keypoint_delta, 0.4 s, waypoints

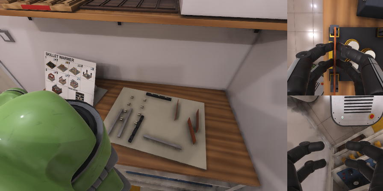R 238 831 -92, 1 100 0, -78 0 63, 34, tips 19 -25 130, 18 25 131, -18 25 131, -18 -25 130. L -545 596 337, -33 94 6, 17 0 99, 0, tips 19 6 146, 18 -7 146, -18 -7 146, -18 7 146. Base. Head 39 46. Camera 1599, 0 72 70, 100 0 0

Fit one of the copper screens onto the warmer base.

R500500500500500500500500500t500500500i500500500m500500500r500500500 L501507500499501501499501501t500489494i500517492m500516492r500484492 B500500500 E499500
